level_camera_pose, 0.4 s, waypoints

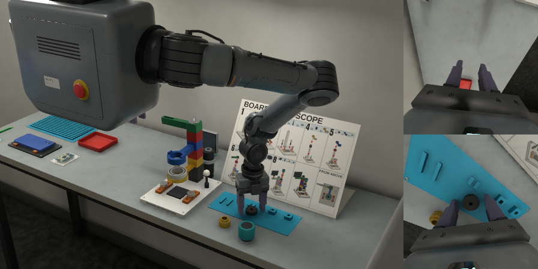R 138 895 1288, 0 100 0, 98 0 21, 60. L -251 736 1654, 0 100 0, -55 0 -84, 38. Base. Camera 914, -1 44 90, 100 2 0
R535724572500600500598500521060 L437684663500600500445500416038 B500500500

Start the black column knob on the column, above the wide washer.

R535725572500600500598500521027
